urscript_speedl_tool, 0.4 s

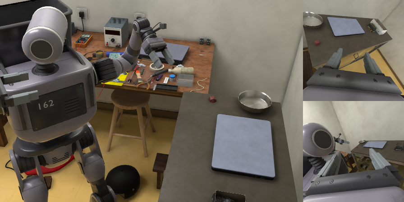R -374 586 910, 85 7 52, 51 12 -85, 94. L 66 724 1307, 50 54 -68, -70 -20 -68, 66. Camera 943, 1 58 82, 100 -1 0

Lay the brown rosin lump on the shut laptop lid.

speedl(in_tool([0.000, 0.000, 0.000, 0.00, 0.00, 0.00]), a=5) # right
rq_move(0) # right
speedl(in_tool([-0.034, -0.168, 0.133, 0.64, 0.05, -0.21]), a=5) # left
rq_move(76) # left
